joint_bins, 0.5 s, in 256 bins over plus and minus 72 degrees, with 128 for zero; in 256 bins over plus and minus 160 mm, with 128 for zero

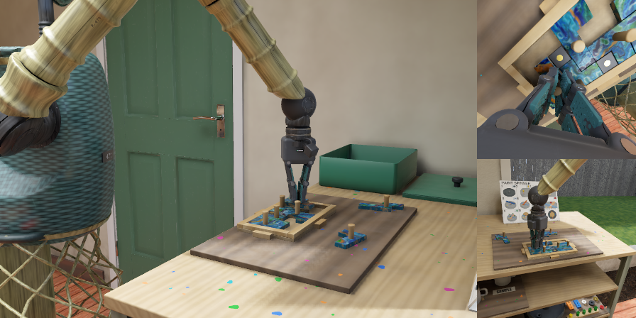R joints 139 -3 26 102 -23 -41 116, 710 23 62, 0 -1 -100, -97 -24 0, 8. Torso joints 570. Base. Camera 793 -1139 370, -20 96 -18, 98 20 -1

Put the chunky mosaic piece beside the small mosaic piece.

127 127 127 129 128 130 128 0 128 128 128 128
